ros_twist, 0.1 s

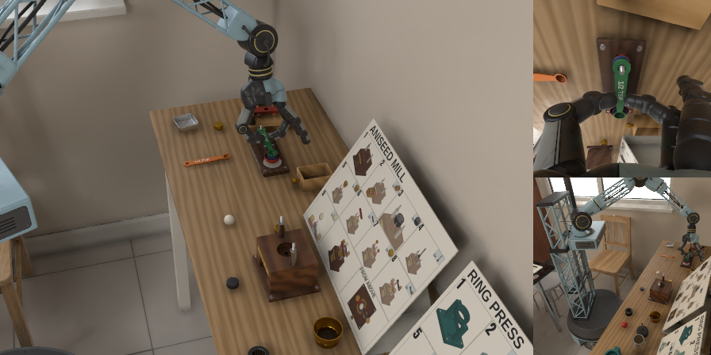R 828 1 48, -3 -23 -97, 93 -35 5, 9, tips 0 -19 159, 30 96 176, 0 13 160, -30 95 177. Camera -75 -1192 1156, 46 61 -64, 80 -59 1

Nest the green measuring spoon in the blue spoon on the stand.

twist: {linear: {x: 0.000, y: 0.001, z: 0.023}, angular: {x: 0.00, y: 0.00, z: 0.00}}
gripper: {position: 0.011}
thumb: {thumb_x: 0.000, thumb_y: -0.011, thumb_z: 0.002}
index: {index_x: 0.000, index_y: 0.000, index_z: 0.000}
middle: {middle_x: 0.000, middle_y: 0.000, middle_z: 0.000}
ring: {ring_x: 0.000, ring_y: 0.000, ring_z: 0.000}
